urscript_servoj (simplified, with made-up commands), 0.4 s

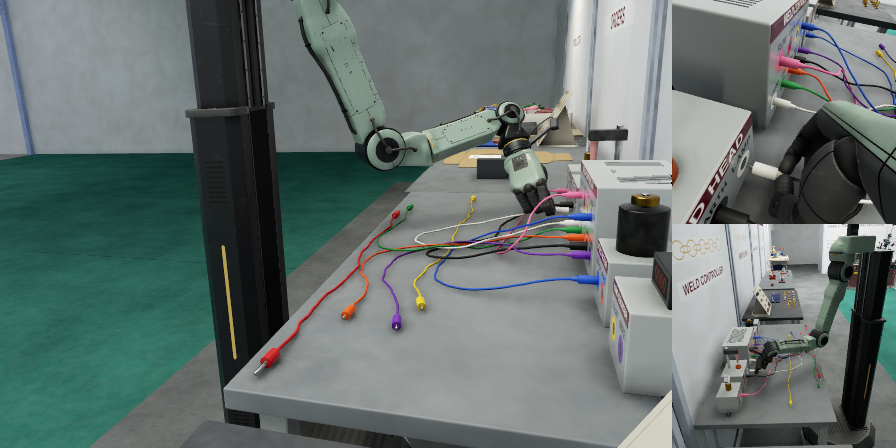R joints -30 16 88 -38 -103 129, 603 129 30, 44 6 -90, -15 -98 -14, 0, tips 22 44 129, 25 64 131, 8 53 79, -13 50 70. Torso joints 687. Base. Camera 410 -1217 364, -23 94 -25, 97 23 -5
servoj([-0.5154, 0.2730, 1.5365, -0.6645, -1.7994, 2.2516])
rq_move(255)
set_thumb([0.022, 0.044, 0.129])
set_index([0.025, 0.064, 0.131])
set_middle([0.008, 0.053, 0.079])
set_ring([-0.013, 0.050, 0.070])
set_torso([0.687])
set_base([0.000, 0.000, 0.0000])

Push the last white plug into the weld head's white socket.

servoj([-0.4989, 0.3017, 1.4941, -0.6607, -1.7787, 2.2476])
set_thumb([0.022, 0.047, 0.127])
set_index([0.025, 0.061, 0.129])
set_ring([-0.013, 0.050, 0.071])
set_base([0.000, 0.000, 0.0003])
